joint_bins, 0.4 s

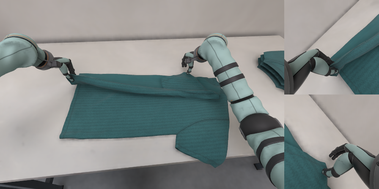R joints 58 35 -11 76 60 -93 42, 689 -273 837, 0 1 -100, 100 6 0, 40, tips 12 13 104, 18 65 105, 3 65 105. L joints 74 67 -56 91 94 -68 54, 627 235 869, -11 -16 -98, -98 18 8, 0, tips 13 -30 106, 19 -42 105, 4 -39 105. Torso joints 164. Base. Head -5 38. Camera 199 -7 1271, 62 -7 -78, -9 -100 2

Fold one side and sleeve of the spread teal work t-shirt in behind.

126 127 127 128 126 131 127 126 128 128 128 128 128 128 128 128 128 128 128 128 128 128 128 128 0 128 128 128 128 128 128 128 128 128 128 128 128 128 128 128
